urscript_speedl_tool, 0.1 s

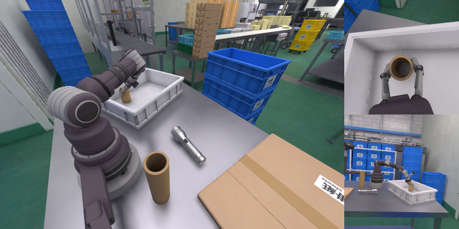R -255 329 590, -61 76 22, 34 0 94, 47. Camera 1197, 0 64 77, 100 0 0

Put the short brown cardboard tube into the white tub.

speedl(in_tool([0.000, 0.000, 0.000, 0.00, 0.00, 0.00]), a=5)
rq_move(49)
